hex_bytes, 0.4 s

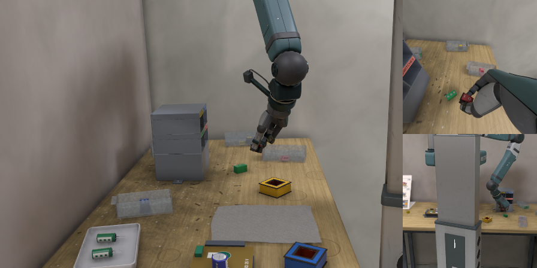R 126 307 1060, -53 85 1, 51 31 80, 6, tips 15 32 124, 15 62 125, 6 44 63. Base. Camera 386, -1 24 97, 100 6 0

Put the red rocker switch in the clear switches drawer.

879A5C7637A796FB57FFF800800800800800800800800800800800800
